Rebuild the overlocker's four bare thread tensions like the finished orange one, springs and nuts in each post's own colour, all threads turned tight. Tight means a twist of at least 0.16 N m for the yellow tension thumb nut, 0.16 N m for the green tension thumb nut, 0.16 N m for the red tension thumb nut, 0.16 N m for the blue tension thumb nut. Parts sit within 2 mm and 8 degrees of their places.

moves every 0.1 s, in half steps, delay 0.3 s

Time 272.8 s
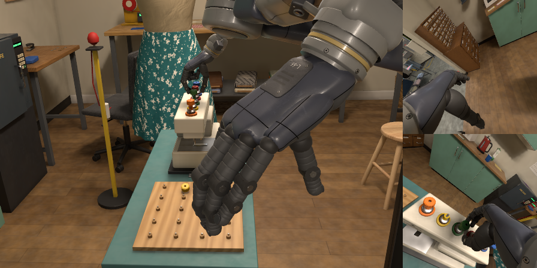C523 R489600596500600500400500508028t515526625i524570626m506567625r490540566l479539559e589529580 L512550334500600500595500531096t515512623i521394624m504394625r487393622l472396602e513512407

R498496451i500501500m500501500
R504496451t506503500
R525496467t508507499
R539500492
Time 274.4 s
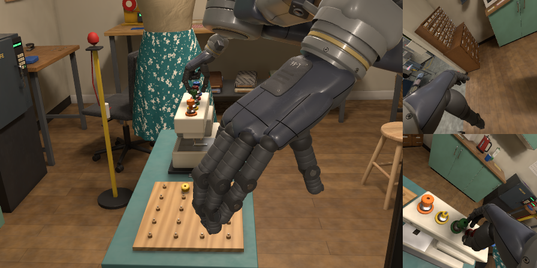C523 R491600596499600500400499508028t515526624i524571626m506568626r490540566l479539559e591528580 L512550334500600500595500531096t515512623i521394624m504394625r487393622l472396602e513512407

R464498495i499492498
R472498478i500498499
R488498462i501504501e485480500
R498498451i501506501
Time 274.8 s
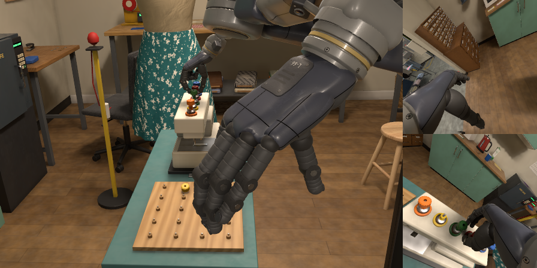C523 R486601596500600500400500508024t515526625i523562624m506568626r490540566l479539559e587529580 L512550334500600500595500531096t515512623i521394624m504394625r487393622l472396602e513512407

R504498451t506503500
R524496465t509507499
R539498490
R532498519t501501500
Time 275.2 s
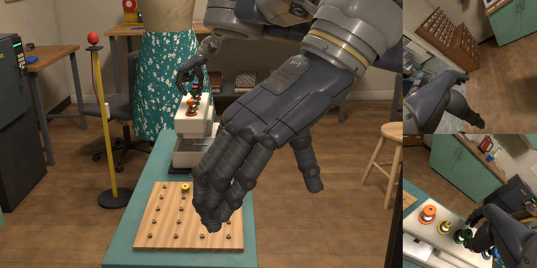C523 R486601588500600500400500508031t512522625i524567625m506568626r490540566l479539559e586525580 L512550334500600500595500531096t515512623i521394624m504394625r487393622l472396602e513513407

R516498537t499499500
R510500549t498499500m500496498e502518501
R503502545m500493497e492514502
R481502530m500495498e468510502
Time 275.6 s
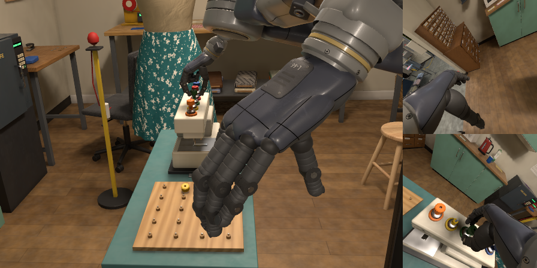C523 R491600590499600500400499507030t516526624i524568625m507574627r490540566l479539559e591527579 L512551333500600500595500531096t515512623i521394624m504394625r487393622l472396602e513512407

R465502507i499494499m500499500e457506503
R472496478i500498500m500501501e471494501
R490494461e490484501
R500500451e496480499
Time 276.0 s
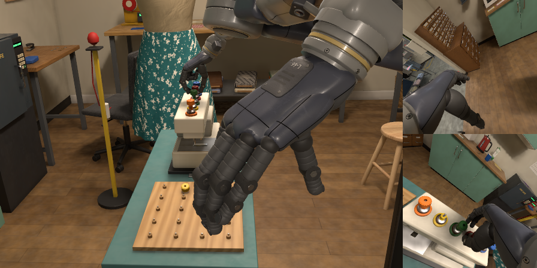C523 R487601596500600500400500508027t515526624i524568625m507566624r490540566l479539559e587529580 L512551334500600500595500531096t515512623i521394624m504394625r487393622l472396602e513513407

R504498451t506504500
R522498466t508507500
R539498492t504505500
R532500519t500501500
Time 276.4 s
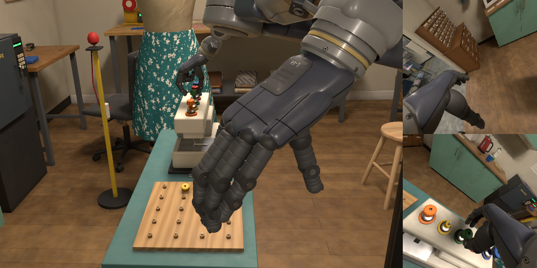C523 R486601588500600500400500508030t513522624i524567625m507568625r490540566l479539559e586525580 L512550334500600500595500531096t515512623i521394624m504394625r487393622l472396602e513512407

R516498537
R510500549t498499500m499496499e498514500
R503502545t499499500m499493498
R481500530m499495498
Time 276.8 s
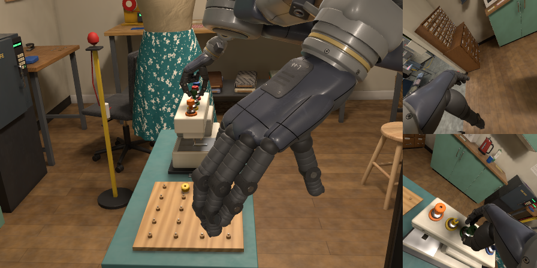C523 R491601590499600500400499507029t516527624i524567625m507574627r490540566l479539559e591527579 L512551333500600500595500531096t515512623i521394624m504394625r487393622l472396602e513512407

R465500509i498494499m500499500
R474500480i499498499m500501500
R490498461
R498496451i500501500m500501500
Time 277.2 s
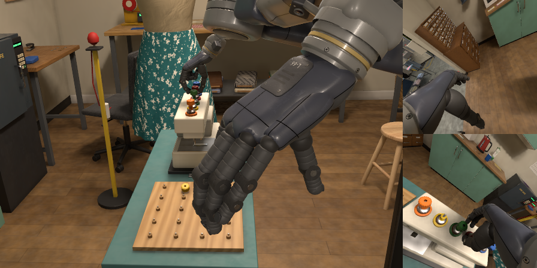C523 R487601596500600500400500508026t515526624i524568625m506567625r490540566l479539559e587529580 L512550334500600500595500531096t515512623i521394624m504394625r487393622l472396602e513513407

R504496451t505503500e496474499
R524496465t507507500
R539498492
R532500519t501501500
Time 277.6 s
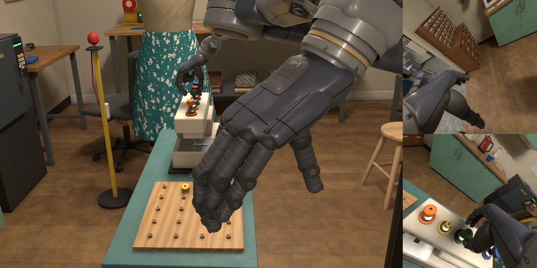C523 R486601588500600500400500508031t513522625i523568625m506568625r490540566l479539559e586525580 L512550334500600500595500531096t515512623i521394624m504394625r487393622l472396602e513512407

R516500537t499499500
R510500549t499499500m499496499
R503500545m499493499
R481500532m500494499e470510503
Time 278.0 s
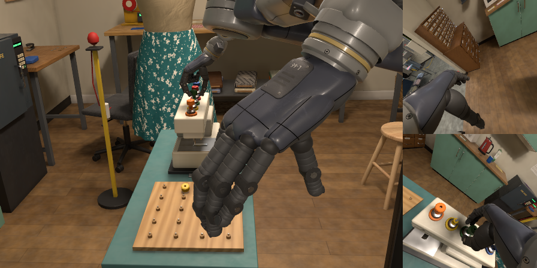C523 R491601590499600500400499507030t516526624i523568625m507574626r490540566l479539559e591526579 L512551333500600500595500531096t515512623i521394624m504394625r487393622l472396602e513512407

R465500507i499494500m500499500e455500501
R472500478i500498500m500501500e469492502
R490498459e485484500
R496494452
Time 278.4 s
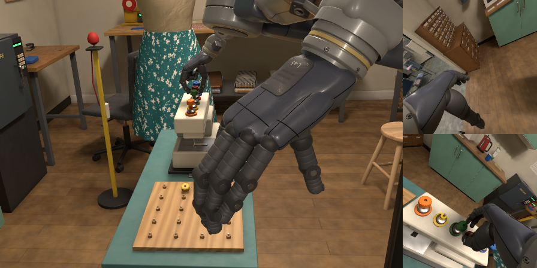C523 R487601596500600500400500508027t515526624i524568625m506566625r490540566l479539559e586529580 L512550334500600500595500531096t515512623i521394624m504394625r487393622l472396602e513512407

R506498451t506504500i500501500
R525494467t507507499
R539498492
R530498519t500501500
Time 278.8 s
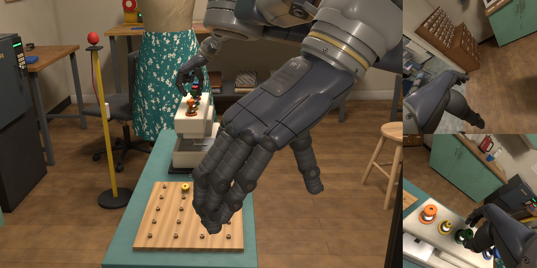C523 R486601588500600500400500508031t513522625i524567625m506568625r490540566l479539559e586525580 L512550334500600500595500531096t515512623i521394624m504394625r487393622l472396602e513513407

R516500537e511518501
R510500549e502520501
R503502545m499493498e492518502
R481502530i499495499m500494498e469512502
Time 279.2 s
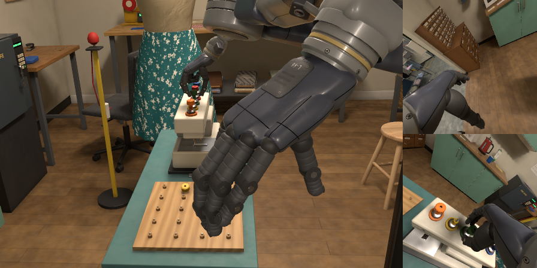C523 R491601590499600500400499507030t516526624i524568625m507574627r490540566l479539559e591526580 L512550333500600500595500531096t515512623i521394624m504394625r487393622l472396602e513512407

R465498507i499493499m500499500
R474498478i500498500m500501501
R488494462
R498498451i500501500m500501500
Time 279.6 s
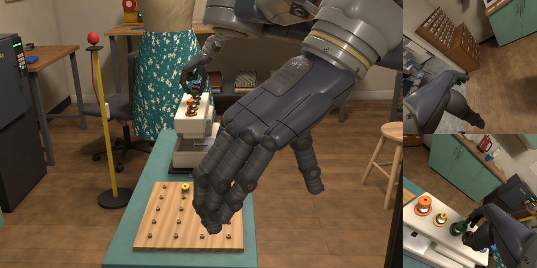C523 R487602596500600500400500508026t516526625i524568625m506566625r490540566l479539559e586529580 L512551334500600500595500531096t515512623i521394624m504394625r487393622l472396602e513513407

R504498451
R525496467t507507499e514480499
R539498492
R529500517t500501500
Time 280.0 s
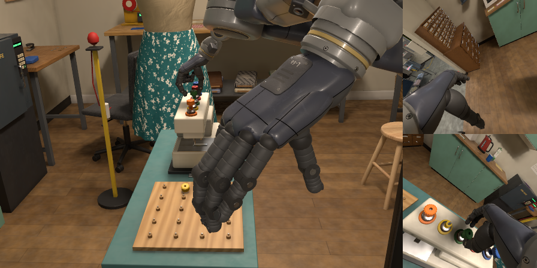C523 R486601588500600500400500508030t513522625i524568625m506568625r490540566l479539559e586526580 L512550334500600500595500531096t515512623i521394624m504394625r487393622l472396602e513513407

R515500535t499499500
R510500549
R509502545m499493499
R509502529
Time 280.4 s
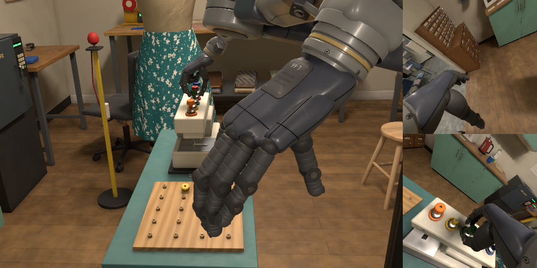C523 R491601590499600500400499507029t516526624i524568625m507573626r490540566l479539559e591526580 L512551333500600500595500531096t515512623i521394624m504394625r487393622l472396602e513512407

Ri499494499m500499500
R506498500i499493499m500501500
Ri499492499
Ri499491499
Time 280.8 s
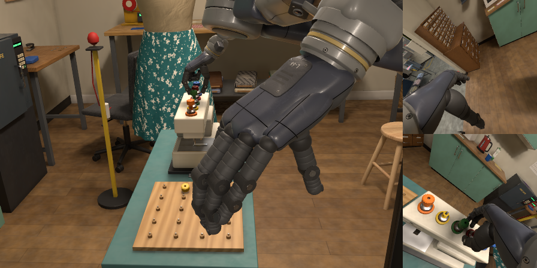C523 R492601596500600500400500508029t515526624i524573626m506567625r490540566l479539559e591529580 L512550334500600500595500531096t515512623i521394624m504394625r487393622l472396602e513512407

Ri499491498
Ri499490498
hold
Ri499491498
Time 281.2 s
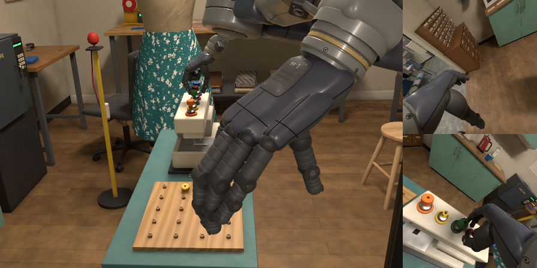C523 R491601596500600500400500508029t515526624i524571626m506568625r490540566l479539559e591529580 L512550334500600500595500531096t515512623i521394624m504394625r487393622l472396602e513512407

Ri499491498
R497498495i499491498
R474498496i499490498e466498503
R465498490i499492498
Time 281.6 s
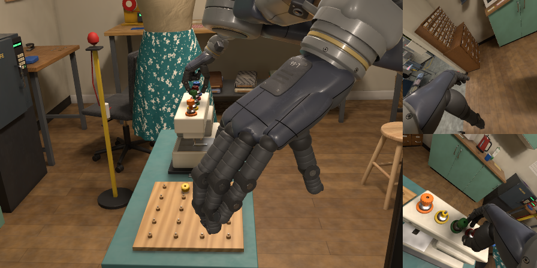C523 R491601596500600500400500508028t515526624i524569626m506568625r490540566l479539559e591529580 L512550334500600500595500531096t515512623i521394624m504394625r487393622l472396602e513512407

R475496475i500499499
R490498461i501506501
R496498452i501507502
R505498453t506505500
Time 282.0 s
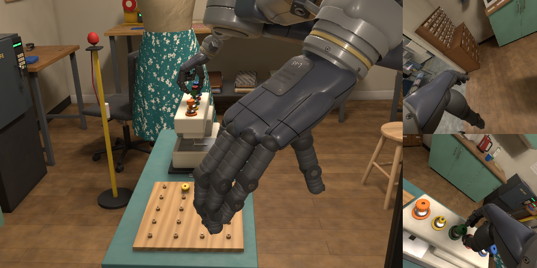C523 R486601595500600500400500508025t513524624i523560624m506568625r490540566l479539559e586528580 L512550334500600500595500531096t515512623i521394624m504394625r487393622l472396602e513512407

R525496469t507508500e518478498
R540496494i500501500
R530498521t500501500
R514500538t499499500
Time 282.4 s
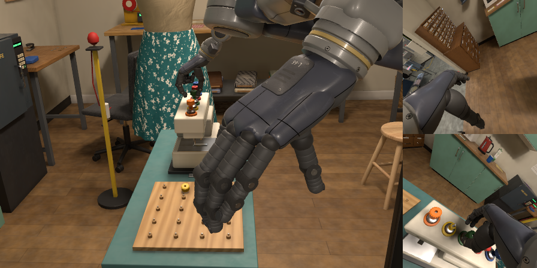C523 R488601587500600500400500508027t515526624i524567625m506568625r490540566l479539559e587524580 L512551334500600500595500531096t515512623i521394624m504394625r487393622l472396602e513512407

R510500549
R501500545t499499500m499493498
R479500532m500494498
R466500504i499494499m500499500e455502503
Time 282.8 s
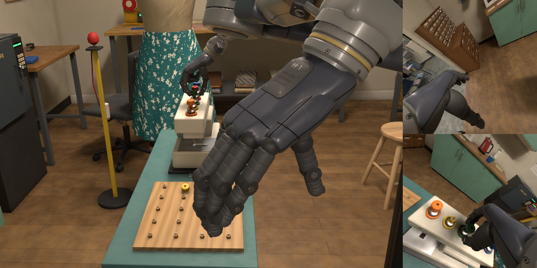C523 R491601592500600500400500507030t516526624i525571626m506571626r490540566l479539559e591527580 L512551333500600500595500531096t515512623i521394624m504394625r487393622l472396602e513512407

R475498475i500498500e471488501
R490496459m500502501e485478500
R497496449i500501500m500501500
R502496458t506504500
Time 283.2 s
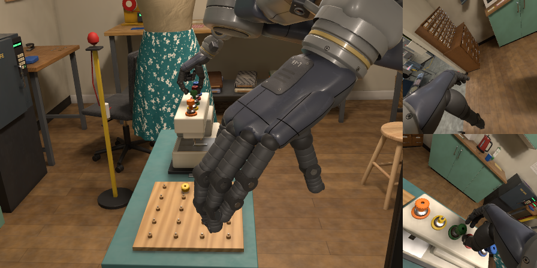C523 R486602595500600500400500508027t513525624i524567625m506567625r490540566l479539559e585528580 L512550334500600500595500531096t515512623i521394624m504394625r487393622l472396602e513512407

R512496491t509507500
R520498522500488500500t505506499
R515500519500458500500t500502500e516586500
R506498507500432500500e490618494
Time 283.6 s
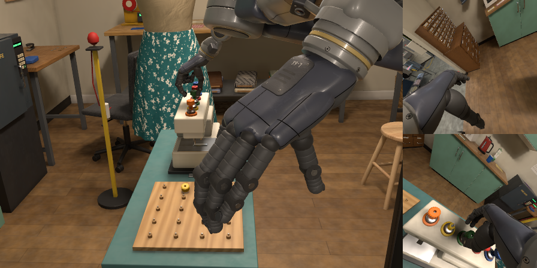C523 R487601589500600500400500508028t516525625i524568625m506568625r490540566l479539559e586525580 L512550333500600500595500531096t515512623i521394624m504394625r487393622l472396602e513512407

R504498501498442500500e477586491
Rt498500499
R501500496500494500500
Rt499499500
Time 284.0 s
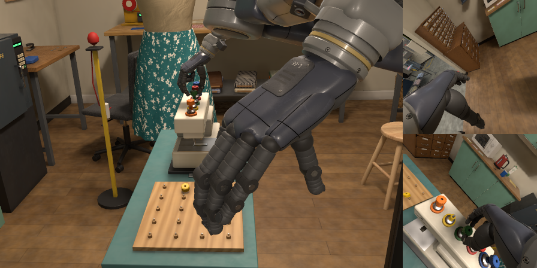C523 R488601592500600499405500469027t516526625i524568625m506568625r490540566l479539559e586543579 L512550334500600500595500531096t515512623i521394624m504394625r487393622l472396602e513512407

Ri500499500
Rt500504500i500495500m500495500
Rt500505500
R502498500t500505500i500495500m500495500
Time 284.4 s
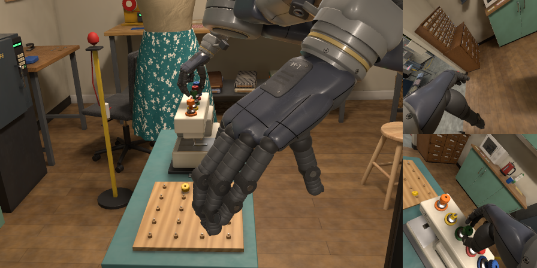C523 R488601591500600499405500468028t515525624i524568625m506568625r490540566l479539559e585544579 L512551334500600500595500531096t515512623i521394624m504394625r487393622l472396602e513512407

Rt500499500i500495500m500495500
Rt500501500i500499500m500499500
Rt501515496i499494498m500495497r500500499l500500499
Rt503528491i498489496m499490495r500500497l500500497
Rt504534486i497485494m499486493
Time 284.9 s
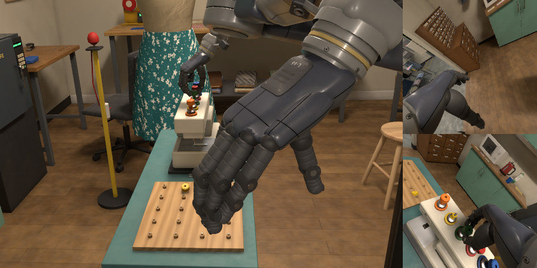C523 R488601591500600499405500468021t515527625i524563626m506562626r490540566l479539559e585544579 L512550334500600500595500531096t515512623i521394624m504394625r487393622l472396602e513512407

Rt504532487r500500497l501500497
Rt504532487i497483494m500485494r500500497
R500496498502516500500l501501498
R502498500502542500500r500500497l500500498
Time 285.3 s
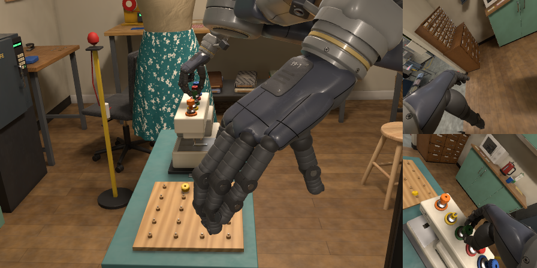C523 R489601592500600499405500468017t514530624i524562625m505562625r490540563l479539557e586544579 L512550334500600500595500531096t515512623i521394624m504394625r487393622l472396602e513512407

R502498500500560500500
R502498500500564500500t506532486m499485493r500501497l500500498e516454504
R502498500500564500500
R502498500500564500500
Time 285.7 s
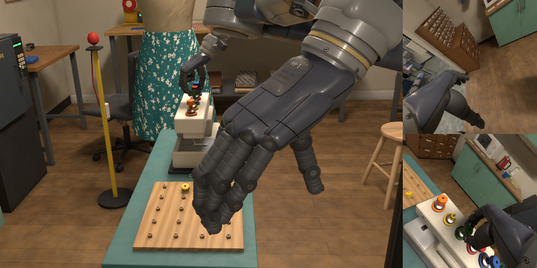C523 R489601591500600500401500488017t513530624i523562625m506562625r491540560l479539554e590541579 L512550334500600500595500531096t515512623i521394624m504394625r487393622l472396602e513512407

R504498499500564500500i498484494r499501499l500501499
R504498499500566500500
R502498500500566500500e463482501
R502498500500566500500t510532487m499483492r500501499l500501499
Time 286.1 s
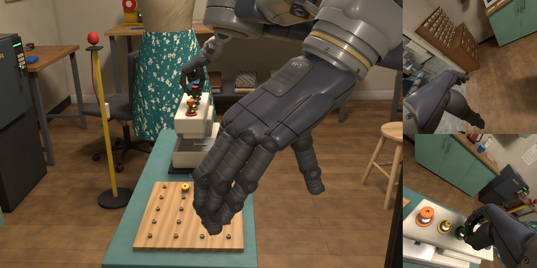C523 R488601591500600500408500540017t512530624i524561625m506562625r490541557l479540552e589530580 L512551334500600500595500531096t515512623i521394624m504394625r487393622l472396602e513512407

R502498500500550500500
Rt514531487r500501499l500501499
R502496501500506500500
hold
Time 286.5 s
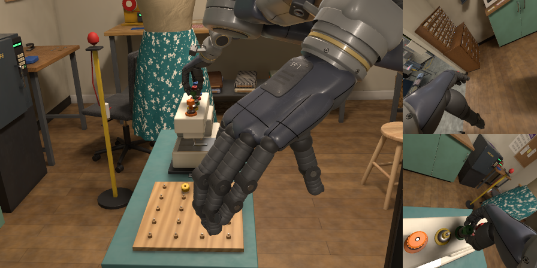C523 R488601591500600500432500573015t509531624i525560625m507563625r490542556l478541551e582528580 L512550334500600500595500531096t515512623i521394624m504394625r487393622l472396602e513512407

Rt514531488i496487495r500501500
Rt507515496i498494498m499492497
Rt499500500i501500500m500500501r500499500
Rt499499500i500501500m500502500r500499500
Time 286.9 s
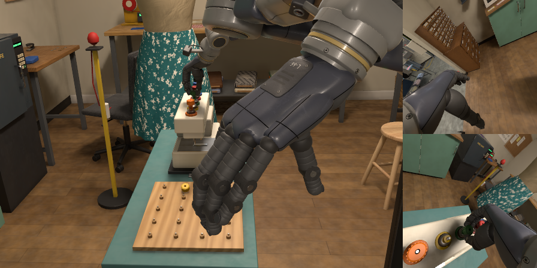C523 R488601591500600500436500577016t510531624i525560625m507563625r490543556l478542551e582529580 L512550334500600500595500531096t515512623i521394624m504394625r487393622l472396602e513512407

R504498499t500498500i500503500m500503500
Rt500497499i500504499m500504499
Rt502493500i500509500m500508500r500499502l500499502
Rt503492500i499512500m500508500r500499503l501498505
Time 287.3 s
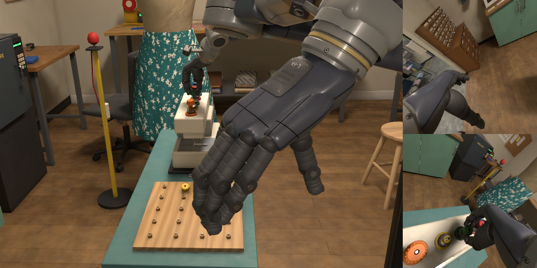C523 R488601592500600500436500577020t509528624i526561625m507564626r490542556l478542551e582528580 L512550334500600500595500531096t515512623i521394624m504394625r487393622l472396602e513512407

Rt504494501i498508501r500499507l500499504
Rt503498500r500499506l500499502
Rt502500500i499500500l500500502
Rr500500502
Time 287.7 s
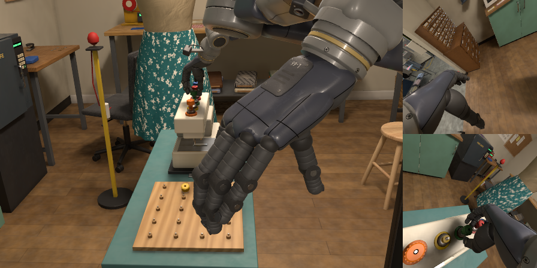C523 R489601592500600500436500577037t512521624i525572625m507573626r490541559l478540554e582528580 L512550334500600500595500531096t515512623i521394624m504394625r487393622l472396602e513512407

Rt501500500r500500502
R501496498r500500502l500500502
hold
R501492498
R502488500l501500501
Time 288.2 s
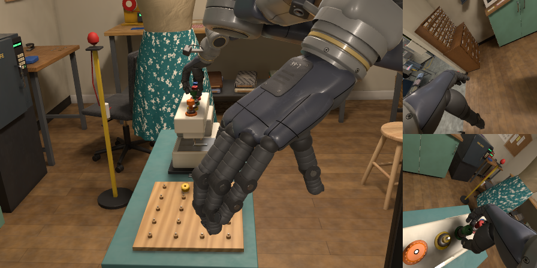C523 R489601592500600500436500577039t515520624i524573625m507574626r490540565l478540557e582528580 L512550334500600500595500531096t515512623i521394624m504394625r487393622l472396602e513512407

R502480500l501499502
R503468497l501500501
R501464479502498500500l500500501e498474499
R498466453502496500500e487470497
